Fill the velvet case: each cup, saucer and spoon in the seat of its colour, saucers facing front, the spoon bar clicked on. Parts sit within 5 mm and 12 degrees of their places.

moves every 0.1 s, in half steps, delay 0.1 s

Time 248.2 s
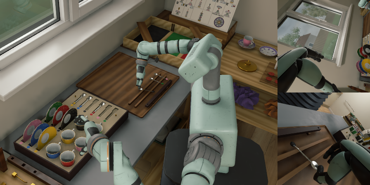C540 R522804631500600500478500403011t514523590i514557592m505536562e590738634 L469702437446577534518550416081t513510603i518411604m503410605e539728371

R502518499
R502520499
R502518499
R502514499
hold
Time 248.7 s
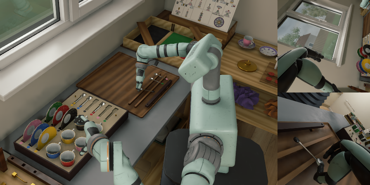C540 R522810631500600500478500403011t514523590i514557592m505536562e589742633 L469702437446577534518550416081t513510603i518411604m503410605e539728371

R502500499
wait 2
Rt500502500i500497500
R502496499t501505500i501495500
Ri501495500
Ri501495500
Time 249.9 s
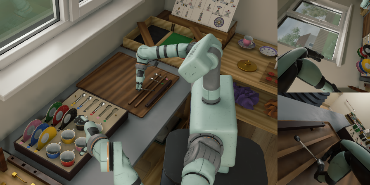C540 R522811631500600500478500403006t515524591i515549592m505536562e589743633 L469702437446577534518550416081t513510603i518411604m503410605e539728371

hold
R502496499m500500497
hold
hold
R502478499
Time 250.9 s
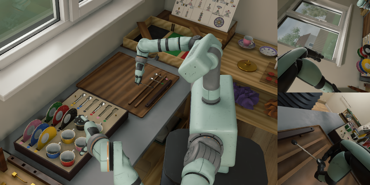C540 R519797629500600501467501405005t514525591i515549591m506536557e591734634 L469702437446577534518550416081t513510603i518411604m503410605e539728371

R448468466498554501500
R443480462498558501500t501505498i501495498m500500498
R442486461498560501500t500506498m500500498
R439490460499560503500t500506497i501494497m500500498
R439494460501560502500
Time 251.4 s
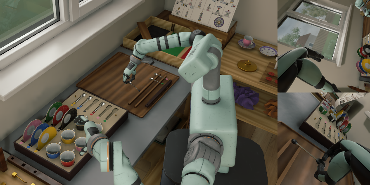C540 R504791619501600500424501435005t515526591i515549592m506537554e590726634 L469702437446577534518550416081t513510603i518411604m503410605e539728371

R439494460501560502500
R439492460499560503500
R440494457499560503500
R440494457501560502500
R437492459502560503500
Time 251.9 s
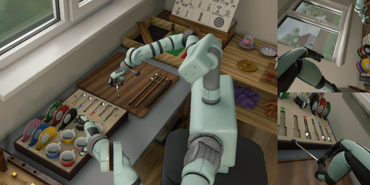C540 R488791608502600499401502486004t515526590i515549592m506537553e580728634 L469702437446577534518550416081t513510603i518411604m503410605e539728371

R435494461502560503500
R437496459501560502500
R436502458501554502500
R435510456504544502500
R453520466504528502500
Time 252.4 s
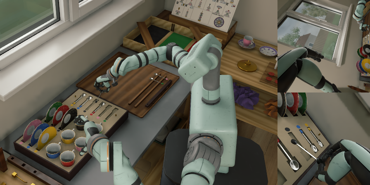C540 R470791597501600499408501538004t515526590i515549592m506537553e559744628 L469702437446577534518550416081t513510603i518411604m503410605e539728371

R477524482
R493516493501502502500
R499504498
hold
hold
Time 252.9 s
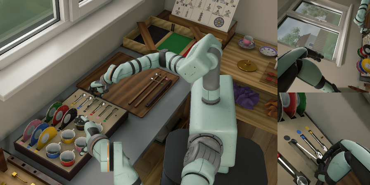C540 R465795593500600500411500546004t515526590i515549592m506537553e551750622 L469702437446577534518550416081t513510603i518411604m503410605e539728371

R502504499500504500500
R503510501500510500500
R503512501500512500500
R503512501502510499500
R501514502502506499500
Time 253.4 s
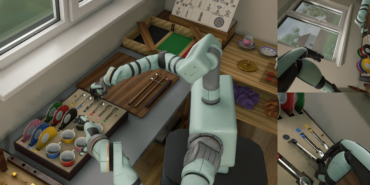C540 R465798593500600500414500552004t515526590i515549592m506537553e550752621 L469702437446577534518550416081t513510603i518411604m503410605e539728371

R501516502500504500500
R503514501
R503512501t500504499i501495498
R502506499t500501499i500498499
R502500499t500499500i500501500
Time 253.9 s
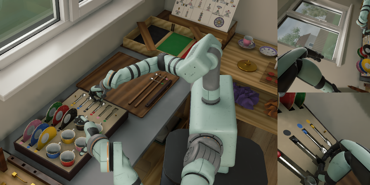C540 R465803593500600500416500554004t515526590i515549592m506537553e549754620 L469702437446577534518550416081t513510603i518411604m503410605e539728371

Rt500498500i500502500
Rt500497500i500503500
Rt500497500i500503500
Rt500495500i499508500m500500501
Rt499496500i498510499m500499505
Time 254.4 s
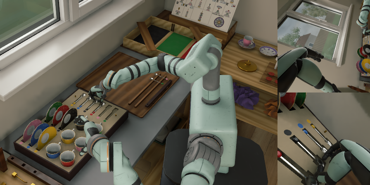C540 R465803593500600500416500554009t515523590i515551592m506537553e549754620 L469702437446577534518550416081t513510603i518411604m503410605e539728371

Rt499498500m500500505
Ri499504500m500500505
Ri500500501m500500505
hold
Ri500498500
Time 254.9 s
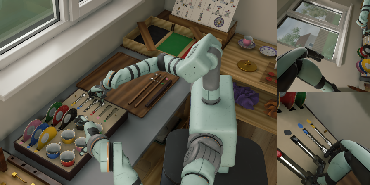C540 R465803593500600500416500554016t514520590i514560592m506537561e549754620 L469702437446577534518550416081t513510603i518411604m503410605e539728371

hold
hold
R504480502
R507464507t500503500i500497499m500500499
R517460527500494500500t501506499i501495498m500500497
R529466550500488500500t500501500i500498500m500500501
